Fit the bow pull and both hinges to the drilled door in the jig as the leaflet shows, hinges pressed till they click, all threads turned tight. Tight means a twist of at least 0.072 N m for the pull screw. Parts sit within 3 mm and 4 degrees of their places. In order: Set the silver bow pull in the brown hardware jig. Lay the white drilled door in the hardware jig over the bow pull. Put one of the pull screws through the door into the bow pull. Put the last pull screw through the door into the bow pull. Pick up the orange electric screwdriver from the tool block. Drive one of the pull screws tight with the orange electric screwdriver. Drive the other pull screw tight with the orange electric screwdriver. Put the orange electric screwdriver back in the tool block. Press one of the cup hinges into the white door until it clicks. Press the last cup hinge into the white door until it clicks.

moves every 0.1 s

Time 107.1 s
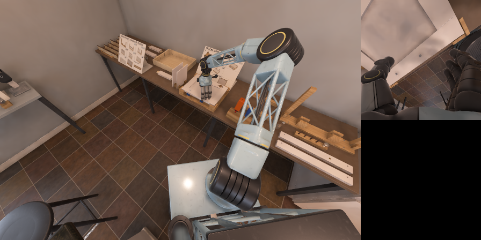C556 R551697460505600507518506402130t500421676i530576678m500574678r470576678e591566370 E492556

R509478492512486496500t500507500i500490500m500489500r500490500
R510479490512485495500t500506500i500489500m500489500r500490500
R512479489511485495500t500507500i500489500m500489500r500489500
R513480489511485495500t500508500i500489500m500489500r500489500
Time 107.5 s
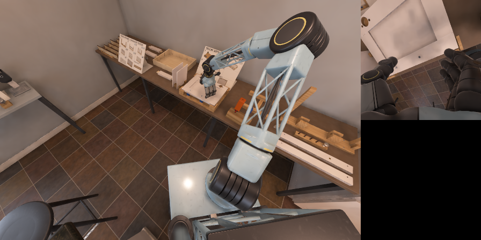C556 R556689456508596525540520411108t500429676i530563678m500560678r470564678e591552360 E492556

R515481488511485494500t500508500i500489500m500488500r500489500
R515483487510485493500t500509500i500489500m500488500r500489500
R516483487509485492500t500509500i500488500m500489500r500489500
R518483486508485491500t500510499i500490500m500495500r500489500
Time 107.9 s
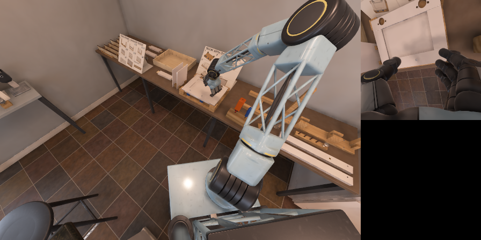C556 R561682452510591539558527423088t500437676i530551678m500548678r470552678e589539349 E492556

R519483485507485491500t500510499i500495500m500496500r500495500
R518484485506485491500t500510500i500497500r500496500
R519485485505484490500t500510500i500498500
R521485484504484489500t500501500
